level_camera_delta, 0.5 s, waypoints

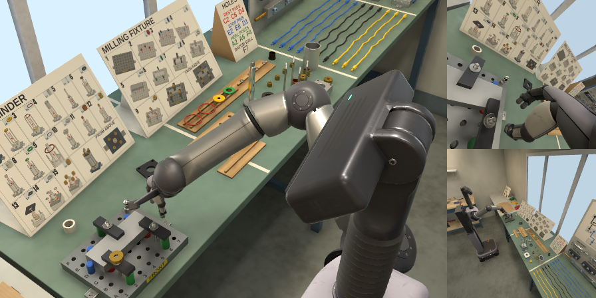R -155 869 820, 0 100 0, -38 0 92, 40, tips 12 13 104, 20 65 105, 5 66 105, -8 34 55. Base. Camera 1819, 0 65 76, 100 1 0

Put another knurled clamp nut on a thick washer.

R527528542501491500501t500500500i500500500m500499500r500500500 B500500500
